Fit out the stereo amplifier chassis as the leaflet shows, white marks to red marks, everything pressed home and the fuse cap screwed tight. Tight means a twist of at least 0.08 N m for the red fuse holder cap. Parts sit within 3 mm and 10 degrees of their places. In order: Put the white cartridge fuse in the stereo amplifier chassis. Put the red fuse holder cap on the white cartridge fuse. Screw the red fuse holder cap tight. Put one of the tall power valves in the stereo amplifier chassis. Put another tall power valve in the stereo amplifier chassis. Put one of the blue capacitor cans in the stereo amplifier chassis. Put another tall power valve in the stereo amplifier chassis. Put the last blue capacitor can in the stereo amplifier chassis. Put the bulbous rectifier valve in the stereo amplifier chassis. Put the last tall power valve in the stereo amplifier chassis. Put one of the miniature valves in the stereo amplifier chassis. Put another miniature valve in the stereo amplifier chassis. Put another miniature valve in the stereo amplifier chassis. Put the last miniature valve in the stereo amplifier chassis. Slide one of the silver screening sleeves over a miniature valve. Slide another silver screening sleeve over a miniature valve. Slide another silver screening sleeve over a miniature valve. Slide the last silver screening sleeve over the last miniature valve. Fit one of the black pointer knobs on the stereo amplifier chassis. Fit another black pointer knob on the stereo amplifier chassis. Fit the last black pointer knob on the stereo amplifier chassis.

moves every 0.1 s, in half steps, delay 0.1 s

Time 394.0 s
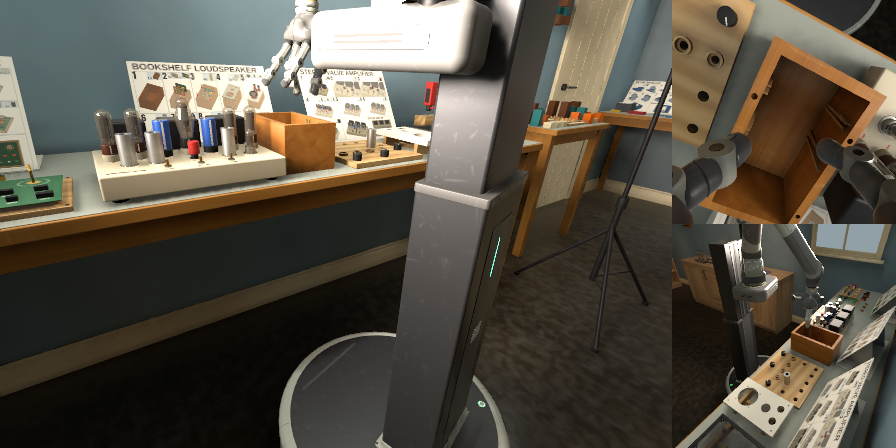C524 R482514513499600497445497417055t500460675i530622659m500539678r470624657e535371475

R578520572504504499500
R578520572e538522528
R575522570501504497500e541526531
R576522572
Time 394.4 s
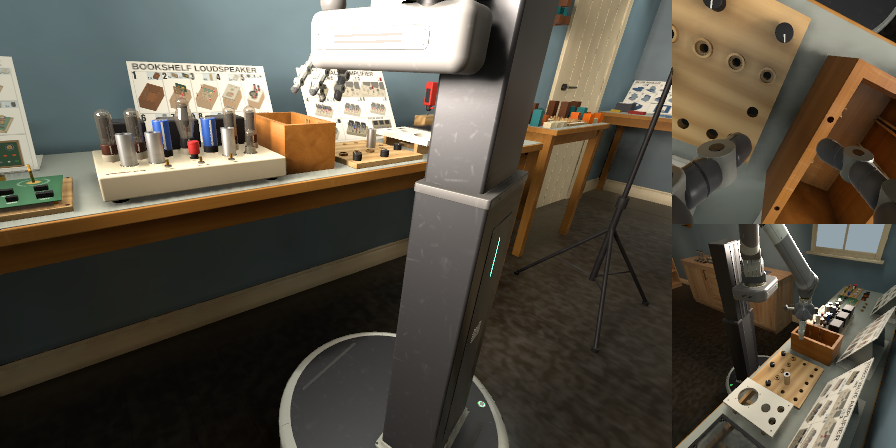C524 R499519529499600498443498418055t500460675i530622659m500539678r470624657e543375482

R576520572502504499500
R575520570502504499500
R576520572504504499500
R576520572504504499500
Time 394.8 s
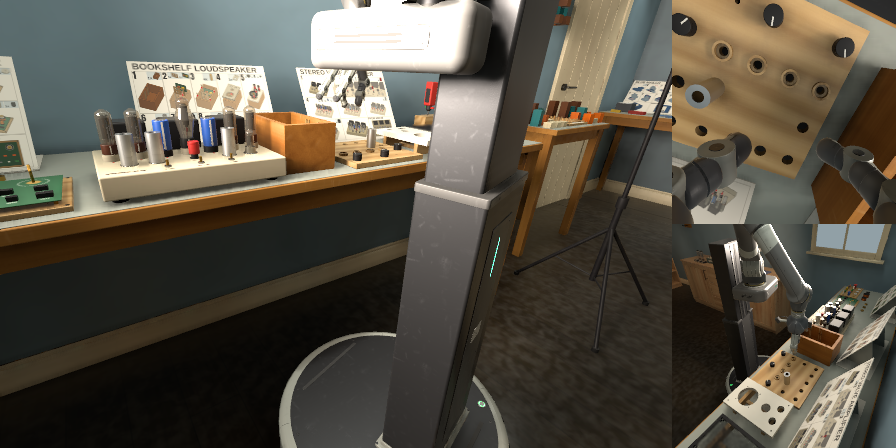C524 R515523545499600498441498420055t500460675i530622659m500539678r470624657e552382488

R575524570501504497500
R566540561
R554558550502502499500
R531562530
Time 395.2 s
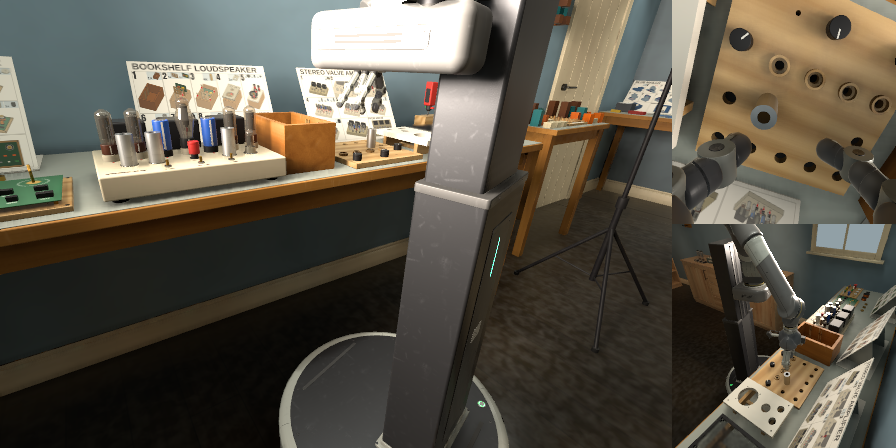C524 R531531560500600499439499421055t500460675i530622659m500539678r470624657e559391496

R509552510
R500530500
hold
hold
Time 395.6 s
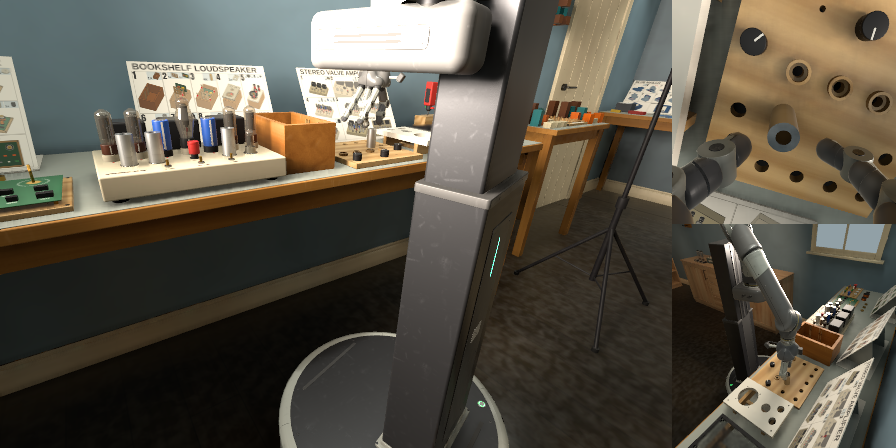C524 R533540563500600499439499421055t500460675i530622659m500539678r470624657e561399501

hold
R497512499t500504500i500503497m500496500
R497522499m500495500
R500528500
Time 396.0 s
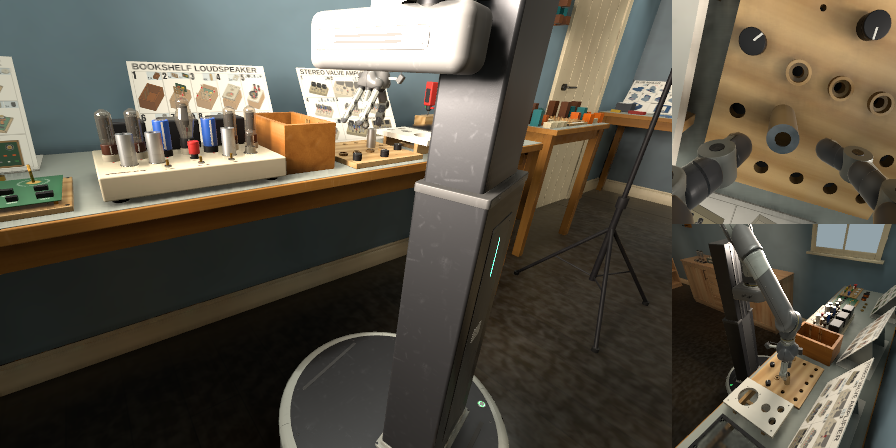C524 R533542563500600500439500421053t500461675i530622660m500537678r470624657e561399502

R500528500t500504500i500503497m500496500
R500522500t500507499i500502498m500489498r500499501
R500514500t500502500i500504497m500498500r500500499
R500506500t500507499i500503498m500489498r500499501
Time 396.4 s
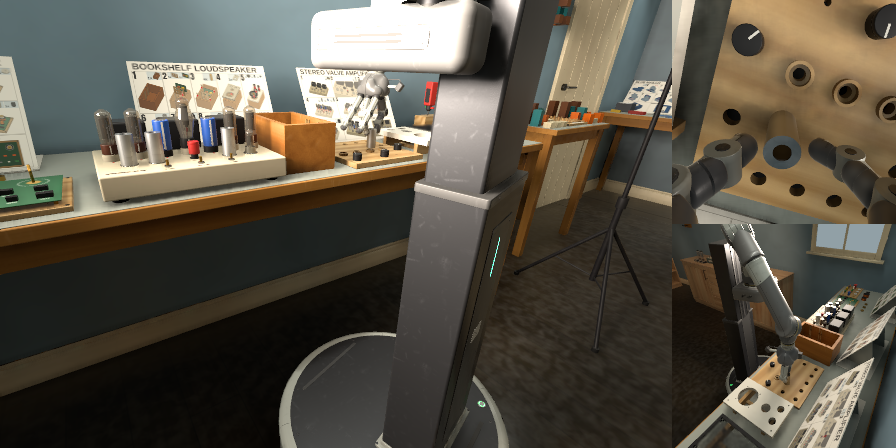C524 R533547563500600499439499421040t500466675i530620661m500529677r470624657e560403505

Rt500499501i500505496m500503501r500501499
Rt500499501i500502498m500503501
hold
Rt500503500m500496500
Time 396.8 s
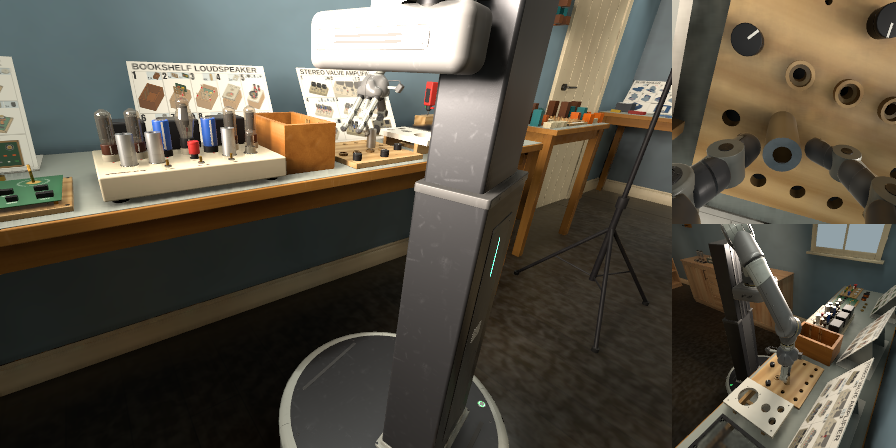C524 R533548563500600500438500421039t500467676i530624657m500529678r470623658e560403505

Rt500505500m500495500
hold
Rt500505500m500495500
Rt500505500m500495500
